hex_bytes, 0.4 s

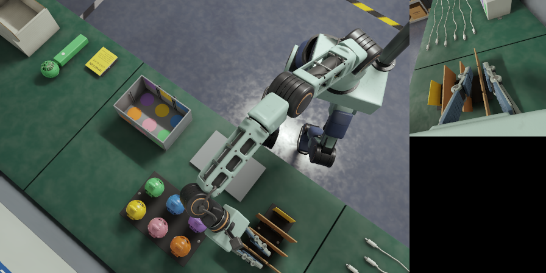R 152 963 -33, 62 62 -47, -61 0 -80, 28. Base. Camera 1083, 0 95 31, 100 0 0

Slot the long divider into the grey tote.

7CE7F68307F280280EE7E800800800
